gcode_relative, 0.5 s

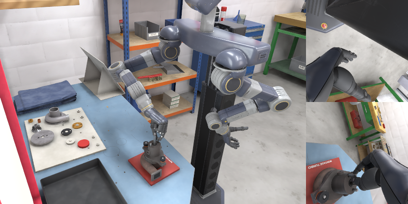R 324 95 160, 22 29 -93, -67 74 7, 0, tips 15 38 124, 17 56 125, 7 45 63, -10 43 56, -22 42 51. L -147 185 60, -91 39 -14, -2 29 96, 96, tips 15 12 123, 21 -106 124, 4 -106 125, -13 -107 122, -28 -104 102. Base. Camera 825 841 869, -46 -73 -50, -86 51 3

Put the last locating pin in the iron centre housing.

T1 G91 G1 X0.5 Y0.0 Z-9.3
